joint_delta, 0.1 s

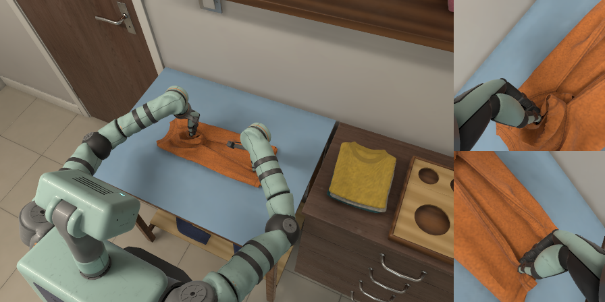R joints 79 36 -48 71 96 -111 77, 617 -126 26, -43 -2 -90, 90 5 -44, 0, tips 13 32 105, 18 41 105, 3 42 105. L joints 81 35 -45 67 93 -111 79, 646 140 50, -38 -2 -93, -92 -5 38, 0, tips 14 -32 105, 18 -42 105, 3 -38 106. Torso joints 160. Base. Camera 46 -434 1125, 45 33 -83, 46 -88 -10

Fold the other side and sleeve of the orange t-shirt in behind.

Rt505538477i497476485m501488492 L494522499560508486540500t504462477i497525485m502513492 B500500500
